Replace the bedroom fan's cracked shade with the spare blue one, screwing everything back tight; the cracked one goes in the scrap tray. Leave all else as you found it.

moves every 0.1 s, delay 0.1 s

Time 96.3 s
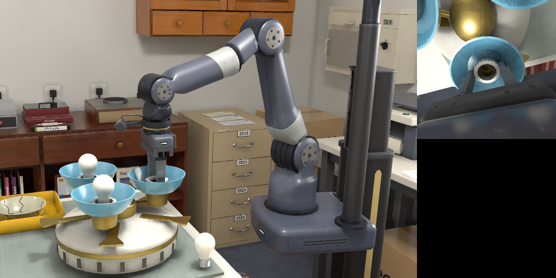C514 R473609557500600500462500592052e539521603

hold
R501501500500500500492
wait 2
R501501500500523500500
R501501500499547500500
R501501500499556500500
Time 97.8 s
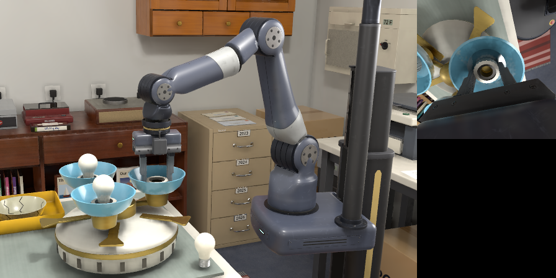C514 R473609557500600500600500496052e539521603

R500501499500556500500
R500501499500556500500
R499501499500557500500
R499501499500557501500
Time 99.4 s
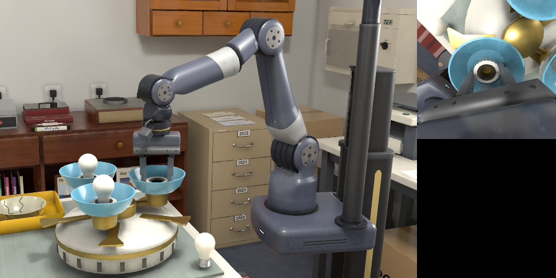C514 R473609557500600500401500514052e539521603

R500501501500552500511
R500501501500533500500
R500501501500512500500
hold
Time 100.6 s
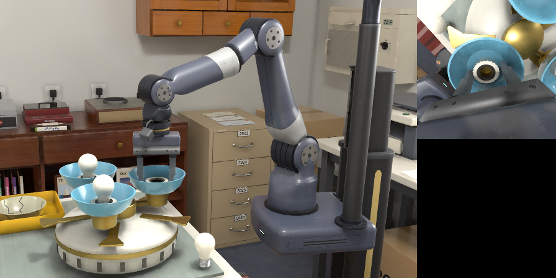C514 R473609557500600500405500468063e539522603

R501500501500444500500
R500500501500444500500
R500500501500444500500
R500501501500443500500
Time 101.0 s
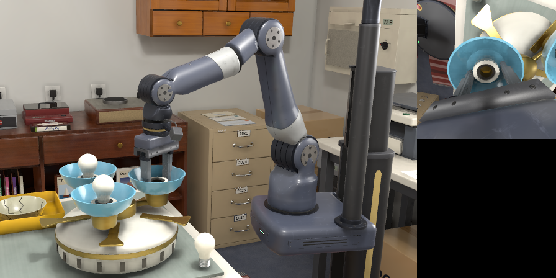C514 R473609557500600500460500409063e539522603

R501501501500444500500
R501501501500444500500
R500500501500444500500
R500500501500444500500
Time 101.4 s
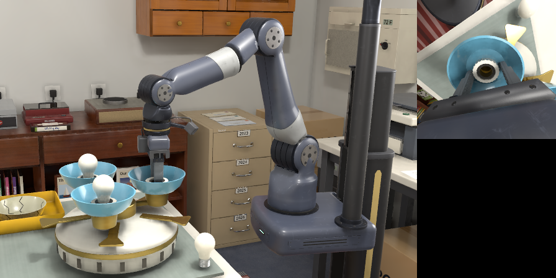C514 R473609557500600500550500413063e539522603

R500501501500444500500
R501501501500444500500
R501501501500444500500
R501500501500444500500
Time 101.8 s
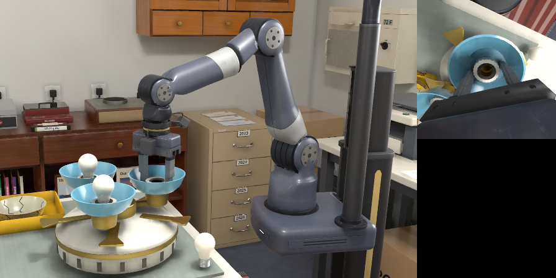C514 R473609557500600500595500469063e539522603

R500501501500444500500
R500501501500444500500
R500501501500444500500
R501500501500445500500
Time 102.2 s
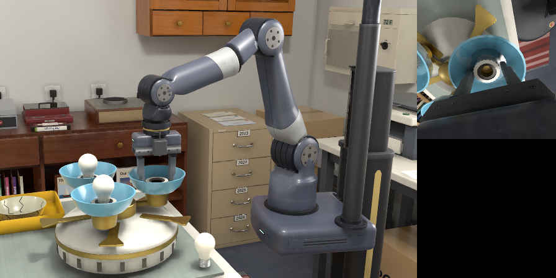C514 R473609557500600500586500550063e538522603

R501500501500445500500
R501501500500444500500
R500501500500444500500
R500501501500443500500
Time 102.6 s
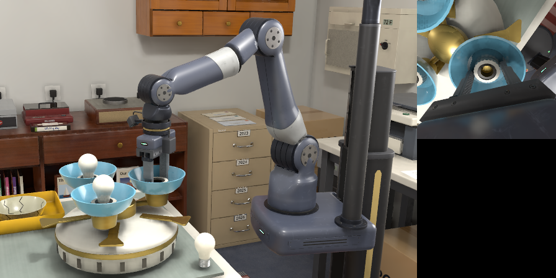C514 R473609557500600500522500598063e538522602

R500500502499448500500
R501500501499467500500
hold
hold
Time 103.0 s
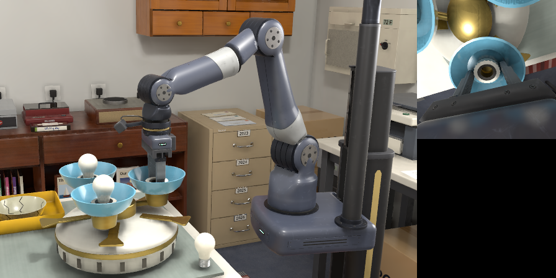C514 R473609557500600500461500592063e539522603

R500501501500500500484
hold
hold
hold
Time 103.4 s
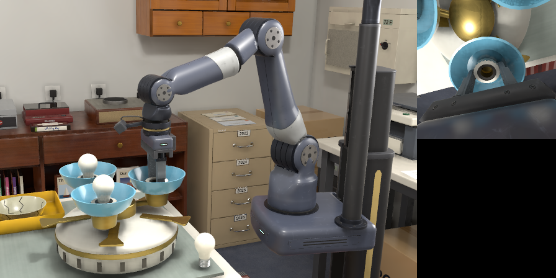C514 R473609557500600500461500592053e538522603

hold
hold
R501501500500524500490
R501501500500547500500
R501501500500556500500
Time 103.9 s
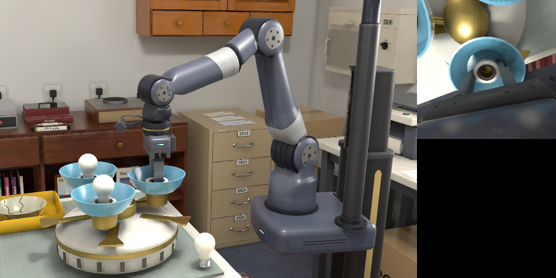C514 R473609557500600500493500600053e538522603

R501501500500557500500
R501501500500557500500
R501501500500557500500
R501501499500557500500
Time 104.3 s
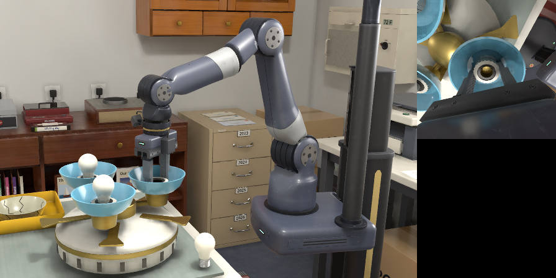C514 R473609557500600500570500572052e539522603

R501501499500557500500
R500501499500556500500
R500501499500557500500
R500501499500557500500
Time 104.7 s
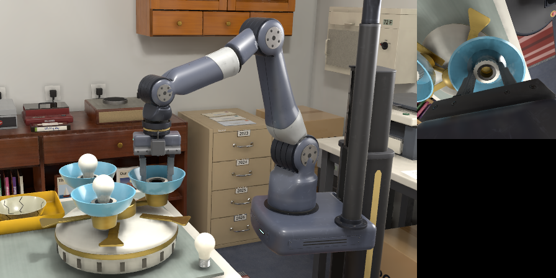C514 R473610557500600500599500486052e539522603

R500501499499557500500
R500501499499556501500
R499501499500556501500
R499501499500557500500
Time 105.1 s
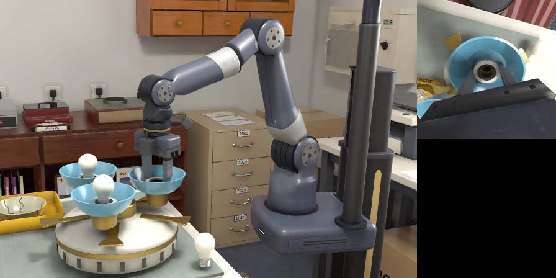C514 R474610557500600500557500418052e539522603

R499501499500557501500
R499501499500558501500
R499501499500558501500
R499501500500557501500
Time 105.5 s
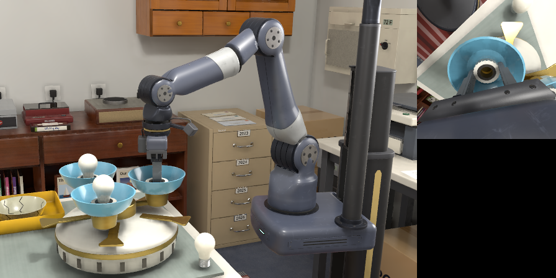C514 R474610557500600500476500403052e539522603

R499500500500556501500
R499500500500557500500
R499500500500557500500
R499500500500557500500
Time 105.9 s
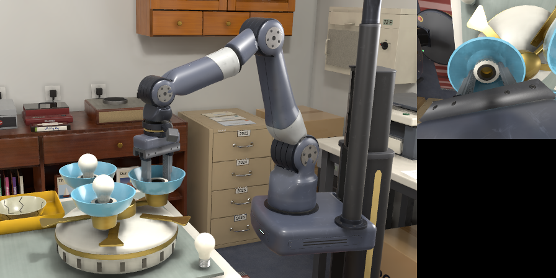C514 R473610557500600500412500452052e539522603

R499500501500556500500
R499500501500557500500
R500500501500557500500
R500500501500557500500
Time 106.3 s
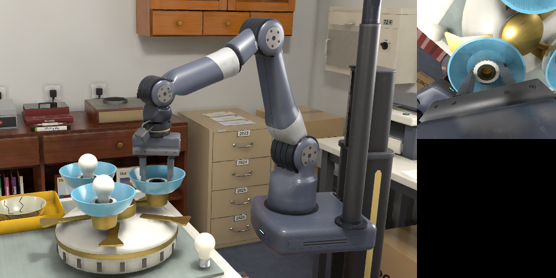C514 R473610557500600500406500534052e539522603

R500500501500553500510
R500500501500532500500
R501500501500512500500
hold
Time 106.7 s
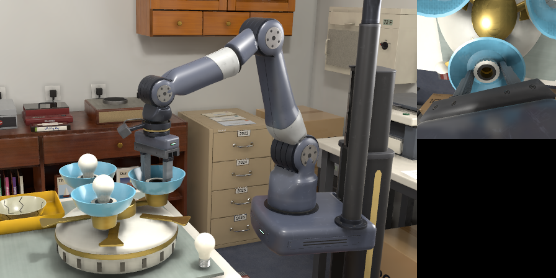C514 R473610557500600500427500568062e539522603

R500500501500496500500
R500500501500477500500
R500501501500458500500
R501501501500448500500
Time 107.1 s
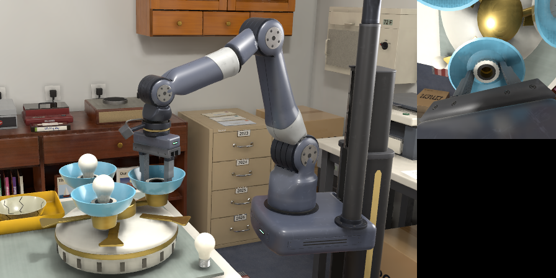C514 R473610557500600500405500532062e539522602

R501501501500447500500
R501500501500446500500
R500500501500446500500
R500501501500447500500
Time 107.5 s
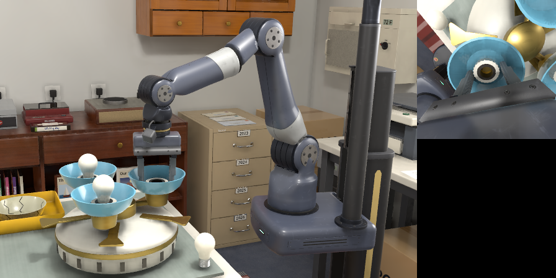C514 R473610557500600500411500454062e539522603

R500501501500447500500
R501501501500446500500
R501500501500447500500
R501500500500447500500
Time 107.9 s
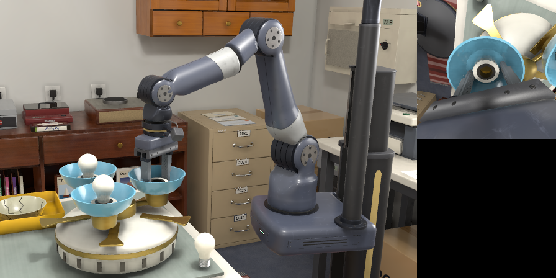C514 R473610557500600500471500404062e539522603

R500501500500446500500
R500501501500446500500
R500501501500450500500
R501500501500469500500
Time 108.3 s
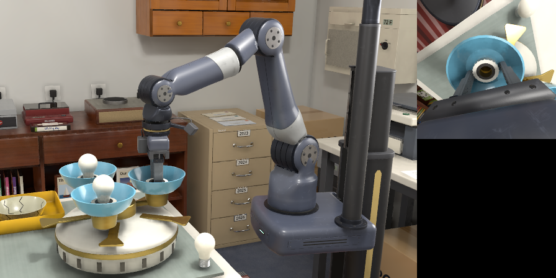C514 R473610557500600500538500407062e539522603

R501500501500489500500
hold
R500501501500500500484
hold
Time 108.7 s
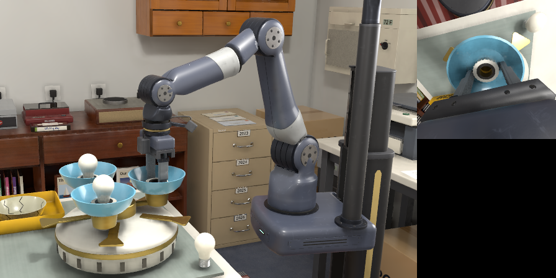C514 R473610557500600500547500412057e539522603

hold
hold
R501501500500504500500
R501501500500522500492
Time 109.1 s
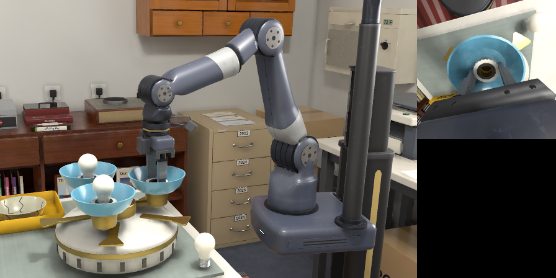C514 R473610557500600500541500409052e539522602

R501501500500542500500
R501501500500552500500
R501501500500555500500
R501500500500554500500
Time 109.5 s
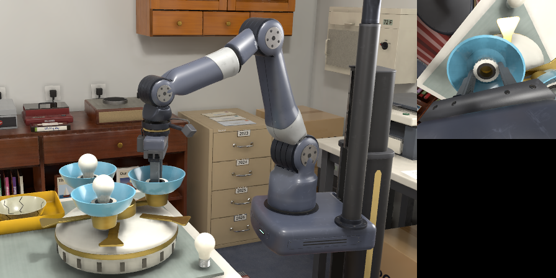C514 R473610557500600500468500405052e538522602

R501500500500554500500
R501500500500555500500
R501500499500555500500
R501500499500554500500
